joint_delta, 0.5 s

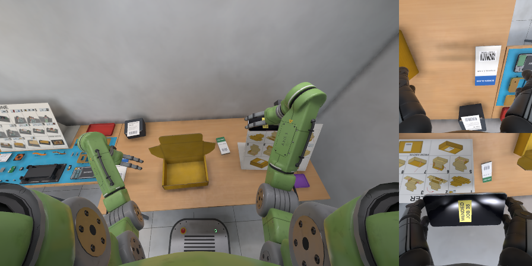R joints 15 -16 69 84 125 150 17, 509 -290 351, 41 0 -91, 0 100 0, 126, tips 19 -81 142, 18 80 143, -18 80 143, -18 -81 143. L joints 33 -13 40 82 53 -137 -71, 401 401 135, 5 0 -100, 0 100 0, 126, tips 19 101 127, 18 -102 129, -18 -101 129, -18 103 129. Torso joints 807. Base. Head 0 55. Camera 94 1 863, 58 0 -82, 0 -100 0

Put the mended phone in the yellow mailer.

R499503499498500500501500t500515505i500477508m500477507r500526508 L499503499498499501500500t500500500i500500500m500499499r500499500 B465502501
